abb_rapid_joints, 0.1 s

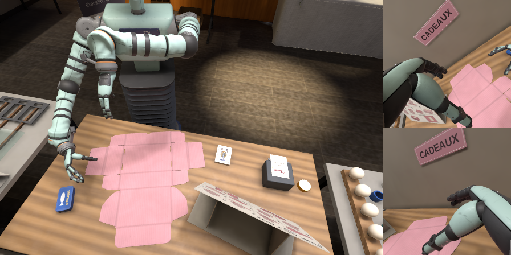R joints 36 33 -16 66 109 -31 10, 655 -207 950, 30 88 -38, 95 -24 18, 81, tips 13 -10 103, 18 89 104, 3 90 105. L joints 105 21 -63 73 99 -113 108, 544 -75 1185, 0 0 -100, -100 0 0, 81, tips 13 10 103, 18 -89 104, 3 -90 105. Torso joints 292. Base. Camera 1058 140 1689, -62 9 -78, 9 100 4
T_ROB_R: MoveAbsJ [35.9,32.6,-16.3,65.9,109.4,-31.2,10.2], vmax, fine, tool0;
T_ROB_R: g_MoveTo 80.6;
T_ROB_R: Set_thumb [12.6,-10.4,103.3];
T_ROB_R: Set_index [17.8,89.1,104.2];
T_ROB_R: Set_middle [3.4,89.7,105.3];
T_ROB_L: MoveAbsJ [105.0,21.1,-62.8,73.3,98.9,-112.6,107.9], vmax, fine, tool0;
T_ROB_L: g_MoveTo 80.6;
T_ROB_L: Set_thumb [12.7,10.3,103.3];
T_ROB_L: Set_index [17.8,-89.0,104.3];
T_ROB_L: Set_middle [3.4,-89.5,105.3];
Set_torso [291.5];
Set_base [0.0,0.0,0.0];

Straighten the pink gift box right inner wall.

T_ROB_R: MoveAbsJ [38.3,34.5,-16.1,61.7,109.4,-44.8,7.9], vmax, fine, tool0;
T_ROB_R: Set_thumb [12.6,-10.3,103.3];
T_ROB_R: Set_index [17.8,89.0,104.3];
T_ROB_R: Set_middle [3.4,89.6,105.3];
T_ROB_L: MoveAbsJ [105.1,21.1,-62.7,73.3,98.9,-112.6,108.0], vmax, fine, tool0;
Set_base [-0.1,-0.2,0.0];
